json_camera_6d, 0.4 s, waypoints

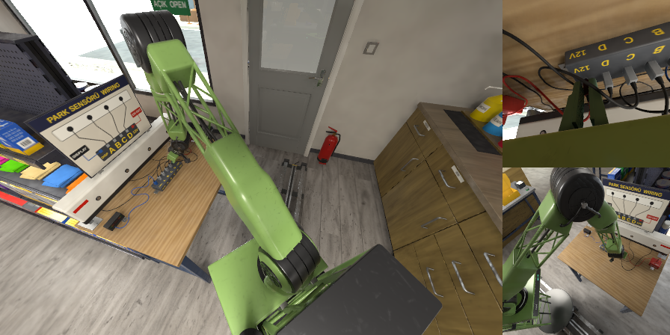R -478 -37 1037, -50 44 75, -30 72 -62, 11. Base. Camera 1652, 0 -65 -76
{"arm": {"position": [-0.478, -0.037, 1.037], "rotation": [0.815, 0.534, 0.225, -0.301, 0.722, -0.623], "gripper": 0.011}, "base": [0.000, 0.000, 0.000]}

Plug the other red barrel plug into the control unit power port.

{"arm": {"position": [-0.479, -0.030, 1.044], "rotation": [0.815, 0.537, 0.216, -0.309, 0.719, -0.622], "gripper": 0.000}, "base": [0.000, 0.000, 0.000]}
